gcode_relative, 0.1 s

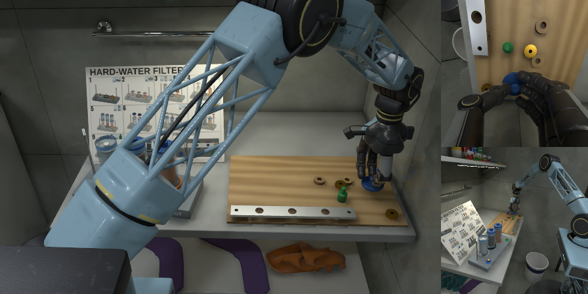R 603 -582 81, 1 0 -100, 100 0 1, 16, tips 0 -19 175, 30 13 177, 0 20 178, -30 13 177. Base. Camera -258 -244 780, 81 7 -58, 6 -100 -3

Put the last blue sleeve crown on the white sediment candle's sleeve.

G91 G1 X0.6 Y23.2 Z10.1 A0.0 B0.0 C0.0 S0.7
M100 (index) 0.0 -1.0 -0.4
